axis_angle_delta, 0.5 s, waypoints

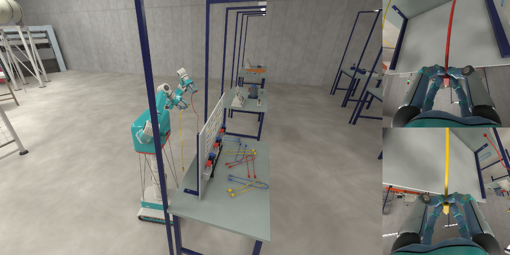R 373 -187 685, 61 33 -72, 11 87 49, 13, tips 0 -10 121, 9 0 121, 0 17 123, -17 0 123. L 376 195 681, 60 -32 -73, -12 87 -48, 13, tips 0 10 121, 10 0 121, 0 -17 122, -17 0 122. Base. Camera 678 -1464 1230, -17 86 -48, 98 19 -2

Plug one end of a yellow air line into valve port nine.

right position: 0.0 0.0 0.0; gripper: 0.0; thumb: 0.0 1.9 -1.3; index: -2.6 0.0 -2.0; middle: 0.0 -3.1 -2.2; ring: 3.1 0.0 -2.2
left position: 0.0 0.0 0.0; gripper: 0.0; thumb: 0.0 -1.8 -1.2; index: -2.8 0.0 -2.1; middle: 0.0 3.1 -2.1; ring: 3.1 0.0 -2.1
base: 0.0 0.0 0.0
